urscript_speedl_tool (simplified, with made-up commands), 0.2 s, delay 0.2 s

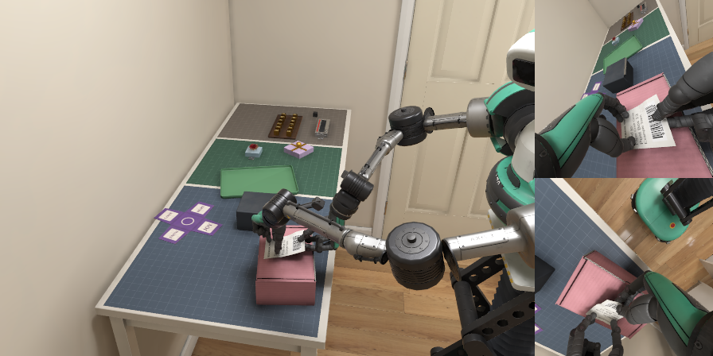R 86 767 956, -88 47 7, 46 88 -6, 0, tips 15 41 124, 24 50 126, 6 53 124, -10 43 56, -22 42 51. L 7 778 960, 0 100 1, 26 1 -97, 36, tips 15 -21 125, 23 -72 125, 6 -72 125, -10 -40 66, -22 -39 60. Base. Camera 888, -1 51 86, 100 2 0

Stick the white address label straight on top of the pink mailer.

right: speedl(in_tool([0.000, 0.000, 0.000, 0.00, 0.00, 0.00]), a=5)
right: rq_move(254)
right: set_thumb([0.000, 0.000, 0.000])
right: set_index([0.000, 0.000, 0.000])
right: set_middle([0.000, 0.000, 0.000])
right: set_ring([0.000, 0.000, 0.000])
right: set_little([0.000, 0.000, 0.000])
left: speedl(in_tool([0.002, 0.003, 0.003, 0.00, 0.00, 0.00]), a=5)
left: rq_move(161)
left: set_thumb([0.000, 0.000, 0.000])
left: set_index([0.000, 0.000, 0.000])
left: set_middle([0.000, 0.000, 0.000])
left: set_ring([0.000, 0.000, 0.000])
left: set_little([0.000, 0.000, 0.000])
set_base([0.000, 0.000, 0.00])
